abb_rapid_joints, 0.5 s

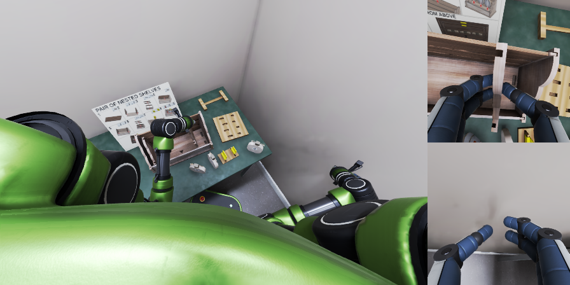R joints 55 -11 126 30 -81 58, 369 -573 190, 34 -72 -61, -66 -64 39, 16, tips 0 -17 145, 12 16 146, -12 16 146. L joints 9 -16 137 29 -77 116, 455 243 197, 39 18 -90, 61 -78 11, 5, tips 0 11 144, 12 -12 146, -12 -11 147. Torso joints 678. Base. Camera 91 13 861, 41 9 -91, 21 -98 0
T_ROB_R: MoveAbsJ [55.2,-11.5,126.2,29.6,-80.8,57.9], vmax, fine, tool0;
T_ROB_R: g_MoveTo 16.1;
T_ROB_R: Set_thumb [0.0,-17.3,145.5];
T_ROB_R: Set_index [11.5,15.6,146.2];
T_ROB_R: Set_middle [-11.5,16.1,146.3];
T_ROB_L: MoveAbsJ [9.0,-16.2,136.7,29.0,-76.9,115.7], vmax, fine, tool0;
T_ROB_L: g_MoveTo 5.1;
T_ROB_L: Set_thumb [0.0,10.7,144.4];
T_ROB_L: Set_index [11.5,-11.6,146.1];
T_ROB_L: Set_middle [-11.5,-11.5,146.5];
Set_torso [677.9];
Set_base [0.0,0.0,0.0];

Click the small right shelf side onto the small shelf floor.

T_ROB_R: g_MoveTo 16.0;
T_ROB_R: Set_thumb [0.0,-16.7,146.1];
T_ROB_R: Set_index [11.5,15.1,146.1];
T_ROB_R: Set_middle [-11.5,15.8,146.2];
T_ROB_L: MoveAbsJ [-1.8,-12.0,127.5,19.8,-69.0,124.3], vmax, fine, tool0;
T_ROB_L: g_MoveTo 0.0;
T_ROB_L: Set_thumb [0.0,-17.4,127.4];
T_ROB_L: Set_index [11.5,14.7,131.6];
T_ROB_L: Set_middle [-11.5,16.5,130.6];
